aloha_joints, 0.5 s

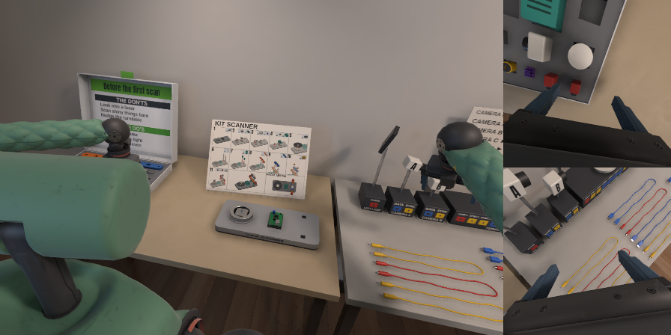R joints 115 86 -91 106 -108 101 -135, 653 -710 255, 32 -35 -88, -53 -84 14, 110. L joints 118 66 -109 126 103 -89 62, 604 317 105, 1 0 -100, 7 -100 0, 96. Torso joints 478. Base. Camera -105 -267 679, 85 16 -50, 21 -98 6
[2.059, 1.150, -1.900, 2.193, 1.789, -1.548, 1.080, 0.87, 2.014, 1.492, -1.580, 1.855, -1.882, 1.762, -2.360, 1.00, 0.478, 0.000, 0.000, 0.000]

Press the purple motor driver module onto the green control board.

[2.059, 1.352, -1.891, 2.154, 1.734, -1.638, 0.810, 0.87, 2.013, 1.492, -1.582, 1.853, -1.883, 1.760, -2.360, 1.00, 0.478, 0.000, 0.000, 0.000]
